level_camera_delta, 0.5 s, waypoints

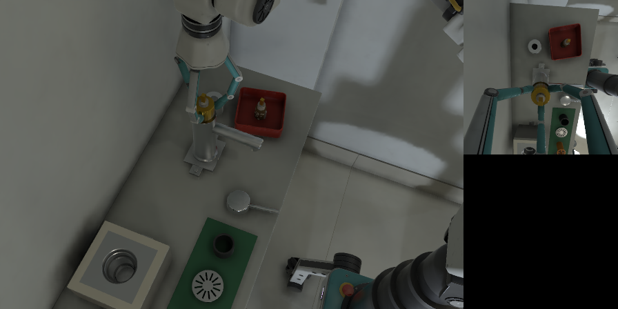R -26 668 494, 0 100 0, 67 0 -74, 34, tips 0 -23 198, 20 11 198, -20 13 199. Base. Camera 840, 3 86 50, 100 -4 0

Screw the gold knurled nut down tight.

R500499500500652500485t500529489i463481483m535475482 B500500500
